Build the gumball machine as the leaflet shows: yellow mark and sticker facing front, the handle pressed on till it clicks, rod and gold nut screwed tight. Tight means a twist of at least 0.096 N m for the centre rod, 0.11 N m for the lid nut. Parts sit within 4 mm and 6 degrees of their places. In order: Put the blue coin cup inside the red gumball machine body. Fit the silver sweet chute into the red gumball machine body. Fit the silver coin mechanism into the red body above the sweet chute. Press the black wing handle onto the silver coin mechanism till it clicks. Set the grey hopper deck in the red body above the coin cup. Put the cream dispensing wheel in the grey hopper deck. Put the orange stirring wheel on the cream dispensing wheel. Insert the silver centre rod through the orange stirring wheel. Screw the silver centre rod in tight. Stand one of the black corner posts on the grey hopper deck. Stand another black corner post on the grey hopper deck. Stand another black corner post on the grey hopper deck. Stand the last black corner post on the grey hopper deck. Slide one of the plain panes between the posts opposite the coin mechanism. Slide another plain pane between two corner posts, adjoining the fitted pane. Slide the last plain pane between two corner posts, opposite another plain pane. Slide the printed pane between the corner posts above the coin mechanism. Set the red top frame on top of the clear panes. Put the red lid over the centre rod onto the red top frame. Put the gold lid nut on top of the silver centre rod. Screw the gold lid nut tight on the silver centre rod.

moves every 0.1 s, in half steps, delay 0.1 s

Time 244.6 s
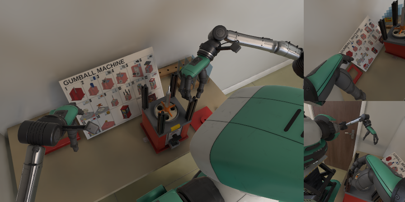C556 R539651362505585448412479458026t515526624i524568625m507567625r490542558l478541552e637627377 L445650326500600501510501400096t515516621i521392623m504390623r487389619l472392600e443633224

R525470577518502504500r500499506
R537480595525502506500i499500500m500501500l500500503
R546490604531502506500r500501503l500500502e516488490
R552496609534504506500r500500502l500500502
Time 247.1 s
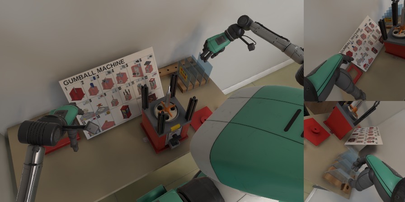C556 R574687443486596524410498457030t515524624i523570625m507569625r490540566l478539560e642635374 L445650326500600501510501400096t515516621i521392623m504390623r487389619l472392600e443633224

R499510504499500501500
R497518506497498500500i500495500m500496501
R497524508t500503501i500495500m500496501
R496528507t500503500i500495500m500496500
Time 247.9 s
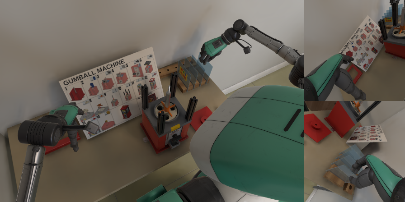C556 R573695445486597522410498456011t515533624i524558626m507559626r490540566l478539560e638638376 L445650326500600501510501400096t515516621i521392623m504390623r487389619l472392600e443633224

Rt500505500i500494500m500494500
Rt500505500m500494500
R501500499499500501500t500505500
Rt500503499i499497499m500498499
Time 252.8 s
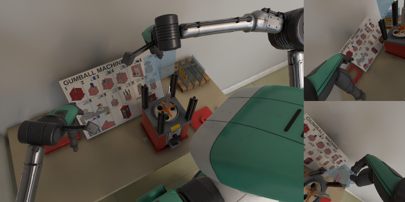C556 R507618377525594522453492588000t515538624i524551625m506551625r490543556l478542551e591583361 L445650326500600501510501400096t515516621i521392623m504390623r487389619l472392600e443632224

R499508499
R496508496
R494508494
R497506497
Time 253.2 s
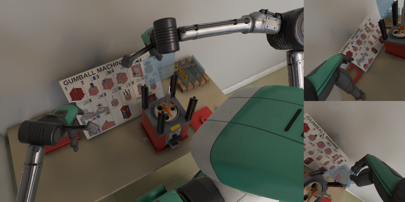C556 R507620377525594522453492588000t515538624i524551625m506551625r490543556l478542551e590583362 L445650326500600501510501400096t515516621i521392623m504390623r487389619l472392600e443632224

R501508501
R506508503
R504506501499500501500
hold
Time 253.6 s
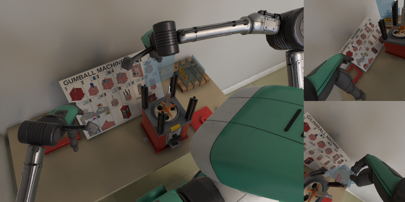C556 R507621377525594522453492588000t515538624i524551625m506551625r490543556l478542551e590584362 L445650326500600501510501400096t515516621i521392623m504390623r487389619l472392600e443632224

hold
hold
R501504501
R506510503500500503500
R508522506499500504500
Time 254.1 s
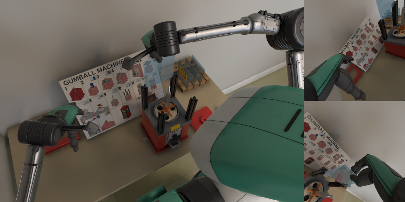C556 R507622377525595521453492588000t515538624i524551625m506551625r490543556l478542551e590584362 L445650326500600501510501400096t515516621i521392623m504390623r487389619l472392600e443632224

R508530506497500506500t503517494i497491496m499492495
R507540504497500506500e514510511
R506546503e514510511
R503548503e506512511
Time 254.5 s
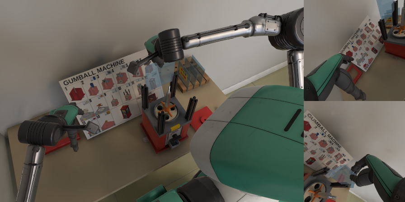C556 R509629378521596520454492588000t515538624i524551625m506551625r490543556l478542551e593586365 L445650326500600501510501400096t515516621i521392623m504390623r487389619l472392600e443632224

R501550501e500512511
R500550500
R500550500
R500550500
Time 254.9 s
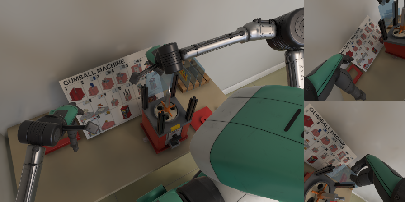C556 R509640378521596520454492588000t515538624i524551625m506551625r490543556l478542551e594588367 L445650326500600501510501400096t515516621i521392623m504390623r487389619l472392600e443632224

R500548500
R500544500
R500538500
R500528500e497504503
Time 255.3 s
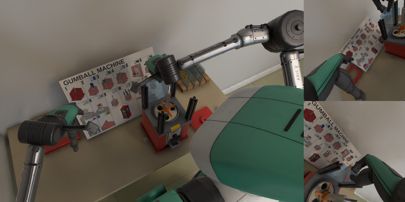C556 R509650378521596520454492588000t515538624i524551625m506551625r490543556l478542551e592592370 L445650326500600501510501400096t515516621i521392623m504390623r487389619l472392600e443632224

R500518500
R500510500
R500506500
hold
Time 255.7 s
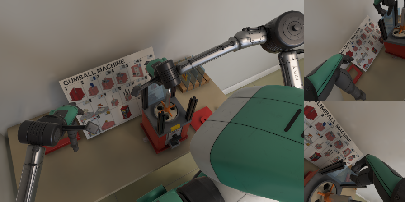C556 R509654378521596520454492588000t515538624i524551625m506551625r490543556l478542551e591593370 L445650326500600501510501400096t515516621i521392623m504390623r487389619l472392600e443632224

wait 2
R501502499t501509497i499496498m500496498
Rt499500500i500499500m500499500
Rt500499500i500501500m500501500
Rt500498500i500501500m500502500
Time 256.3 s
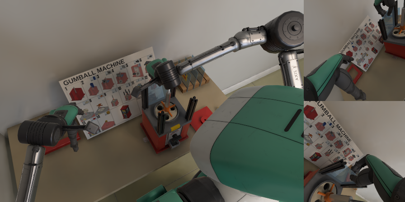C556 R509654378521596520454492588000t515538624i524551625m507552625r490543556l478542551e591593370 L445650326500600501510501400096t515516621i521392623m504390623r487389619l472392600e443632224

R500494500t500498500i500503500m500502500
R501482501t500498500i500503500m500503500
R506464506500504503500t500492500i500511500m500510500r500498504l501498502
R514454514501510504500t500487500i499511500m500515500l501497503
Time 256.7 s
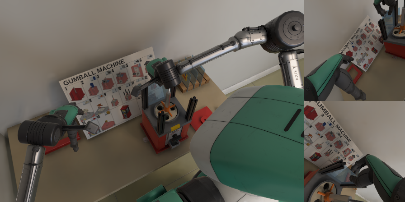C556 R509653378521596520454492588004t515535624i524554625m507554625r490543556l478542551e592593370 L445650326500600501510501400096t515516621i521392623m504390623r487389619l472392600e443632224

R531448534501524507500t500489500i500513500r500498507l500499504
R545448554503536511500t500495500i500508500r500500504l500499503e537486495
R562458574503550517500r500500504e545492498
R576472588503562517500l500500502e545500503
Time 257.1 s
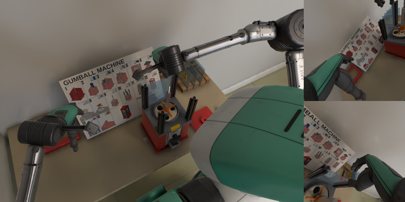C556 R514643385518597518469489594030t515523624i524568625m507569625r490541562l478539555e597590369 L445650326500600501510501400096t515516621i521392623m504390623r487389619l472392600e443632224

R581484597501568518500r500500502l500500502e542510509
R583490598503568517500r500500502e537512509
R586498598501568516500l501500502e532516510
R583502598500568514500r500499501e523518511
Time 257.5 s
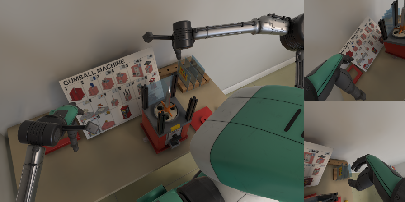C556 R530639404512599511516487598030t515524624i524569625m507569625r490541565l478539557e606592371 L445650326500600501510501400096t515516621i521392623m504390623r487389619l472392600e443633224

R579516594498566513500r500499501l500500502e514522514
R572534584498560513500l500500501
R562558571499552510500
R552580561499544507500
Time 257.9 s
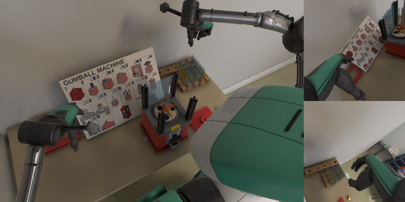C556 R547642423505600506559492580030t515524624i524569625m507569625r490540566l479539559e610597374 L445650326500600501510501400096t515516621i521392623m504390623r487389619l472392600e443632224

R545600551499536504500e500544523
R538610544499532504500e496544521
R536612540499530504500e494546520
R534608537499526504500e491548520
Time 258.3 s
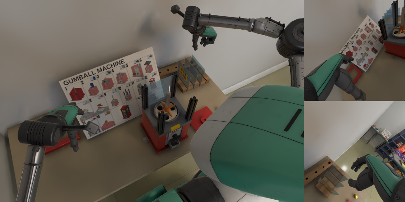C556 R556662434502600503580497560030t515524624i524569625m507569625r490540566l479539559e610606379 L445650326500600501510501400096t515516621i521392623m504390623r487389619l472392600e443632224

R528594531499522504500e493544516
R520576523500516503500e491536514
R513550513500510500500e493524507
R506526506501504501500
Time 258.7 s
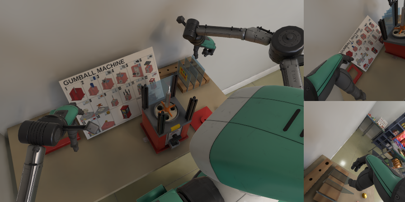C556 R562682441500600501589500546030t515524624i524569625m507569625r490540566l479539559e609615382 L445650326500600501510501400096t515516621i521392623m504390623r487389619l472392600e443633224

R503512500
R500502500
R500498500500500500500
R500500500
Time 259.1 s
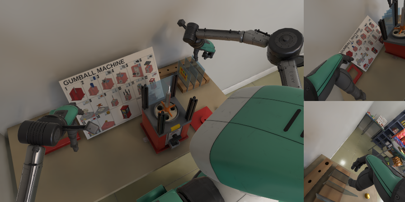C556 R563686442499600501590500544030t515524624i524569625m507569625r490540566l479539559e608617382 L445650326500600501510501400096t515516621i521392623m504390623r487389619l472392600e443633224

Rt500503500i500497500m500497500
R499504499t500505500i500495500m500495500
R497510500500500497500t500505500m500495500
R496520499501502496500t500505500i500495500m500495500
R497528500501502496500t500504500i500495500m500495500
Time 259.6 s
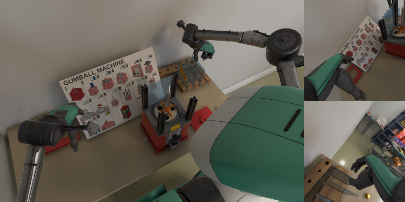C556 R563687442501600501590499544021t515528624i524564625m507564625r490540566l479539559e608617383 L445650326500600501510501400096t515516621i521392623m504390623r487389619l472392600e443633224

R497530500t500504500i500495500m500495500
R499530499500500497500t500504500i500495500m500495500
R499522499t500505500i500495500m500494500
R500514500t500505500i500495500m500494500
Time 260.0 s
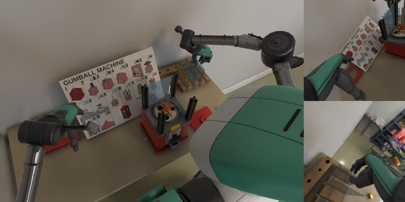C556 R562694442503600502590497544010t515533624i524558625m507558626r490540566l479539559e605620383 L445650326500600501510501400096t515516621i521392623m504390623r487389619l472392600e443633224

Rt500505500i500495500m500494500
Rt500505500i500494500m500495500
Rt500503500m499499500
Rt501506498i499497499m499497498r500500499
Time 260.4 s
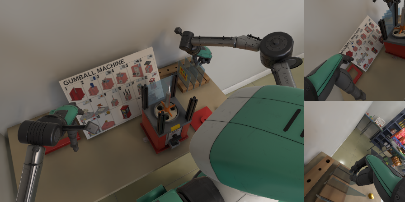C556 R562695442503600502590496544001t515537625i524553626m507553626r490540566l479539559e604621384 L445650326500600501510501400096t515516621i521392623m504390623r487389619l472392600e443633224

Rt501513495i498496497m499494496r500500497l500500498
R501494499t502518492i497494496m499491495l501500497
R501484499t502517493r500500497
R500472500i498492497m499491496r500500497l501501497
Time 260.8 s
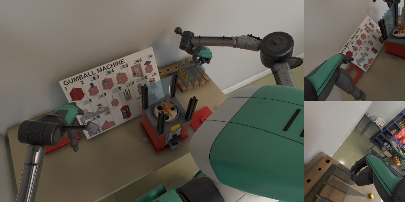C556 R562694442503600502590496544000t515539624i523553625m506552625r490540563l479539557e605621384 L445650326500600501510501400096t515516621i521392623m504390623r487389619l472392600e443633224

R500462500t502516494
R499446501r500500497l500500498e501470493
R496430504r500500497l500500498
R491414508500498500500
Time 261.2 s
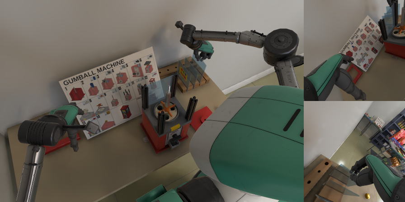C556 R562685442503600502590497544000t515539624i523553625m505552625r491540560l479540555e606617383 L445650326500600501510501400096t515516621i521392623m504390623r487389619l472392600e443633224

R489402514r500501497l500501498
R487390518500498500500
R486382520500496500500e470460487
R486376517t501516494r499501499l500501499e472458480
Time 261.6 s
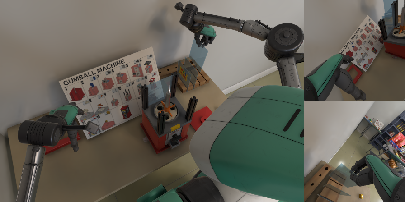C556 R560664445503600502589497545000t515539624i523553625m505552625r491541557l479540552e604611381 L445650326500600501510501400096t515516621i521392623m504390623r487389619l472392600e443633224

R490372510501496501500e469458483
R496376501500496500500e476462479
R499374493500494500500r500501499l500501499e479458476
R492384486500486500500e483460474
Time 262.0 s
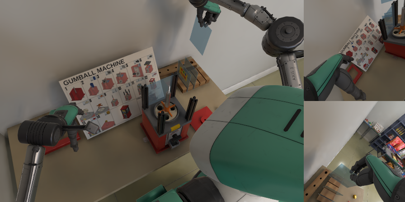C556 R558638447502600502588497548000t515539624i523553625m505552625r490542557l478541551e598602377 L445650326500600501510501400096t515516621i521392623m504390623r487389619l472392600e443632224

R482398481501476501500e492462474
R465418479501460501500
R448436476501442501500
R434458467501428501500
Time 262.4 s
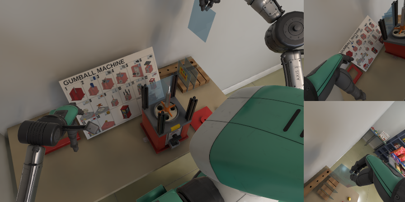C556 R553618443501600502575498566000t515539624i523553625m505552625r490542556l478542551e596594372 L445650326500600501510501400096t515516621i521392623m504390623r487389619l472392600e443633224

R430472457501420501500
R433484446501416501500e555488493
R438490435500414503500e561494496
R443496425500412503500e562504500
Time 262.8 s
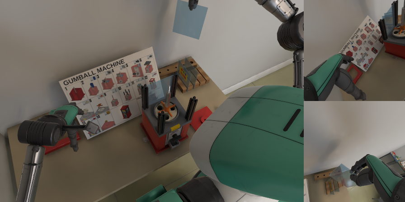C556 R538612433499600503526497596000t515539624i523553625m505552625r490542556l478542551e603591370 L445650326500600501510501400096t515516621i521392623m504390623r487389619l472392600e443633224

R445500419500412503500e555512505
R447500418501414501500e545518506
R445500416503414503500e535520507
R445502416503414503500e525524511
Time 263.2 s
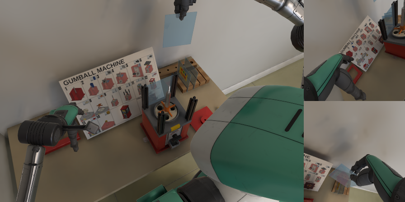C556 R527612417497600504465495593000t515539624i523553625m505552625r490542556l478542551e614592370 L445650326500600501510501400096t515516621i521392623m504390623r487389619l472392600e443632224

R448500416501412501500e511524514
R450500415501412501500e501524516
R451502413501414501500e493524516
R457502405501416501500t500516494m500491495r500501500e487522515
